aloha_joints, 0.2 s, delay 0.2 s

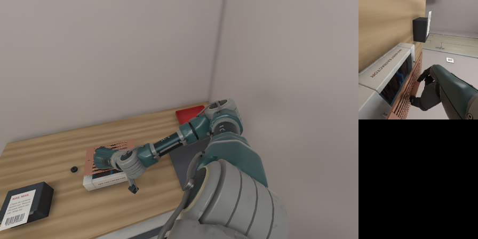R joints 22 68 -57 117 -14 -50 23, 521 -310 109, 55 -61 -56, 74 67 0, 24, tips 16 19 124, 15 72 125, 6 44 63, -10 42 56, -21 41 51. Torso joints 747. Base. Head -64 44. Camera 88 -79 693, 31 -65 -69, -90 -43 0
[0.384, 1.193, -0.994, 2.047, -0.248, -0.864, 0.402, 0.25, 0.016, 0.019, 0.124, 0.015, 0.072, 0.125, 0.006, 0.044, 0.063, -0.010, 0.042, 0.056, -0.021, 0.041, 0.051, 0.747, 0.000, 0.000, 0.000, -1.125, 0.764]

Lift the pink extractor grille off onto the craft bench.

[0.326, 1.380, -0.931, 1.911, -0.271, -0.578, 0.565, 0.10, 0.016, 0.036, 0.120, 0.017, 0.056, 0.122, 0.006, 0.044, 0.063, -0.010, 0.044, 0.055, -0.021, 0.041, 0.051, 0.747, 0.000, 0.000, 0.000, -1.124, 0.764]
